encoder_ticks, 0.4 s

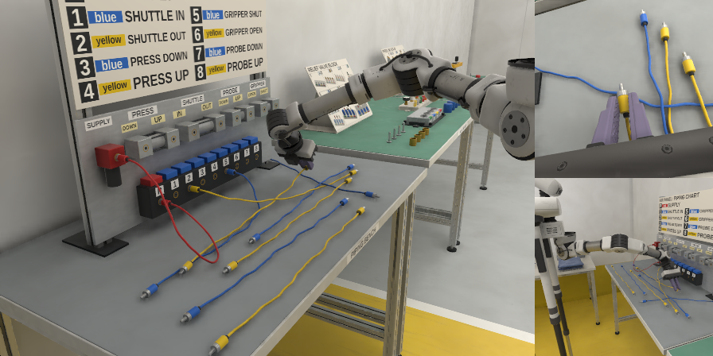R joints 45 101 -121 72 -110 86 121, 838 -307 59, 0 -71 -71, -100 1 -1, 14. Torso joints 681. Base. Camera 231 880 488, 50 -80 -33, -85 -53 -3
2557,3201,675,2871,797,3024,3430,14,681,0,0,2048

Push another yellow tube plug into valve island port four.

2553,3201,676,2873,798,3028,3435,0,681,0,0,2048
